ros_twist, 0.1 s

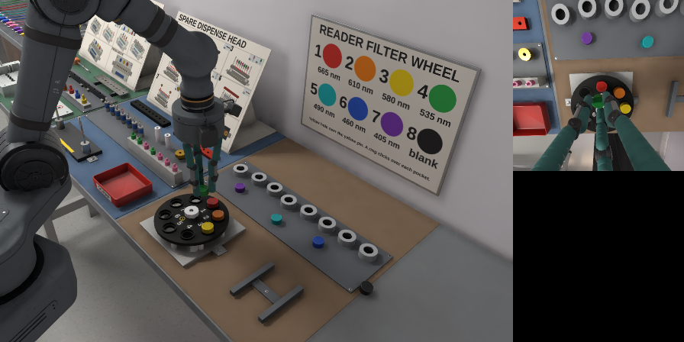R 462 -133 96, 2 0 -100, 33 -94 1, 23. Base. Camera -197 -570 705, 73 35 -59, 44 -90 3

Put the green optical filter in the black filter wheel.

twist: {linear: {x: -0.203, y: -0.035, z: -0.019}, angular: {x: -0.02, y: -0.02, z: -0.13}}
gripper: {position: 0.015}
cmd_vel: {linear: {x: 0.000, y: 0.000}, angular: {z: 0.00}}
